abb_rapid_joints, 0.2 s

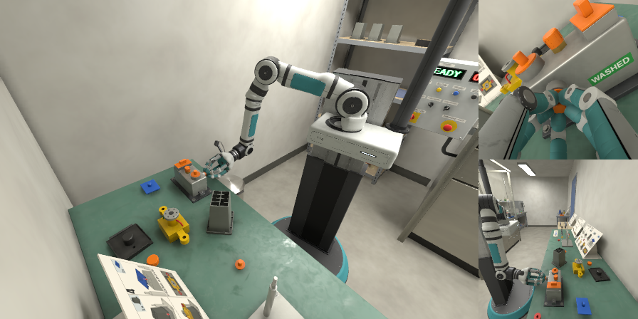R joints 73 72 102 116 77 7, 429 -453 915, 97 -17 -17, -17 6 -98, 10, tips 0 -11 147, 12 -4 147, 8 12 147, -8 11 147, -12 -3 146. Torso joints 816. Base. Camera 1005 148 1559, -67 -48 -57, -61 79 4
MoveAbsJ [73.0,71.6,102.5,115.9,77.3,7.2], vmax, fine, tool0;
g_MoveTo 10.5;
Set_thumb [0.0,-11.4,146.6];
Set_index [12.1,-3.8,147.0];
Set_middle [8.4,11.7,146.7];
Set_ring [-7.9,11.4,146.9];
Set_little [-11.6,-3.4,145.6];
Set_torso [816.0];
Set_base [0.0,0.0,0.0];

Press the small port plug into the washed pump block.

MoveAbsJ [72.3,71.7,101.9,116.6,77.1,7.5], vmax, fine, tool0;
g_MoveTo 0.0;
Set_thumb [1.0,5.5,135.6];
Set_index [-14.9,6.2,126.0];
Set_middle [-6.6,-11.3,127.7];
Set_ring [9.1,-8.6,129.9];
Set_little [10.4,4.6,128.6];
Set_base [-0.1,0.1,0.0];
